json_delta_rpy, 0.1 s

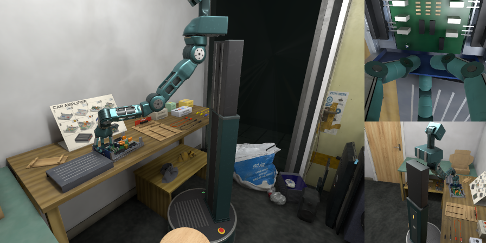R 622 37 893, 16 -6 -98, -26 96 -10, 17, tips 0 -17 153, 15 8 153, -15 8 152. Base. Camera 389 1072 1422, -20 -91 -35, -98 22 0

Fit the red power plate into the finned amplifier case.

{"arm": {"position": {"x": -0.1, "y": 0.0, "z": 11.8}, "rotation": {"roll": 0.0, "pitch": 0.0, "yaw": -0.5}, "grip": 0.11}}
